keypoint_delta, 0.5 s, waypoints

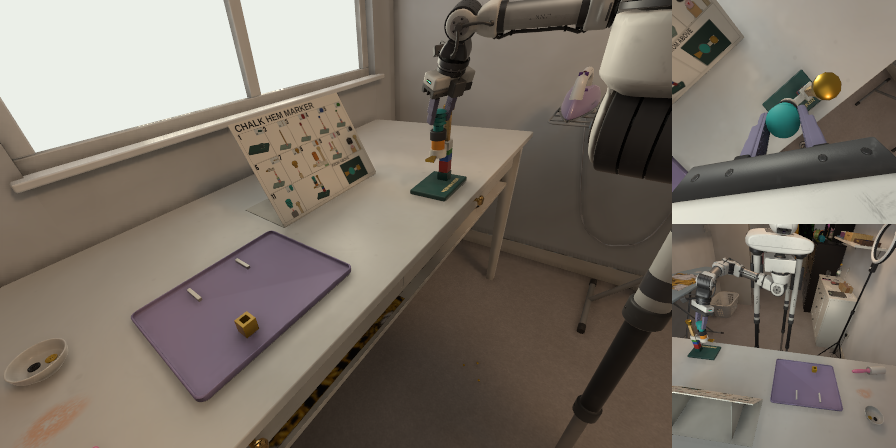R 247 219 848, -9 94 33, 93 -4 36, 39. Base. Camera 436, -6 52 85, 99 11 0

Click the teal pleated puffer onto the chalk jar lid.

R500502500508499503491499496 B500500500
